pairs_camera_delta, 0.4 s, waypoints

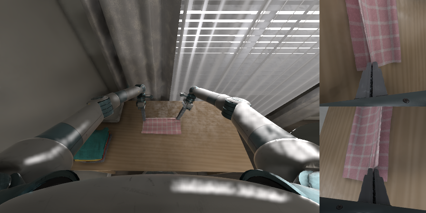R 157 98 905, -44 83 35, 0 -39 92, 2. L -131 106 904, 7 92 38, 0 38 -92, 2. Base. Head 0 54. Camera 1591, 0 -58 -82

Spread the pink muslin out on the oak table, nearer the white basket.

R: position x=+0 y=-4 z=+16 rotation rx=-2.1 ry=+0.5 rz=-1.0 grip=-1 | L: position x=+0 y=-4 z=+15 rotation rx=-2.0 ry=+0.2 rz=+0.4 grip=-2 | base forward=+0 left=+0 turn_left=+0.0
